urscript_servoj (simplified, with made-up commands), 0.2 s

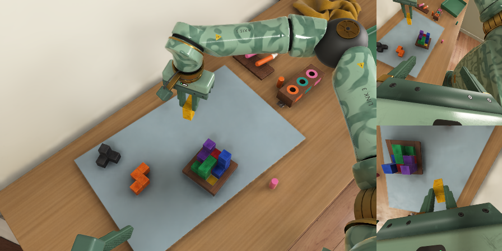R joints 118 53 -111 89 -110 101 -98, 541 -341 156, 0 0 -100, 98 17 0, 23. L joints 84 29 -39 122 -105 104 -30, 357 20 347, -12 -73 -67, -99 7 11, 110. Torso joints 278. Base. Camera 266 57 848, 30 -42 -86, -83 -55 -2
right: servoj([2.0549, 0.9272, -1.9349, 1.5523, -1.9278, 1.7561, -1.7075])
right: rq_move(201)
left: servoj([1.4718, 0.5043, -0.6762, 2.1304, -1.8253, 1.8176, -0.5239])
left: rq_move(0)
set_torso([0.278])
set_base([0.000, 0.000, 0.0000])

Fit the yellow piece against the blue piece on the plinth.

right: servoj([2.1337, 0.9791, -1.9100, 1.7464, -1.9461, 1.8390, -1.5229])
right: rq_move(205)
set_base([0.000, 0.000, 0.0001])
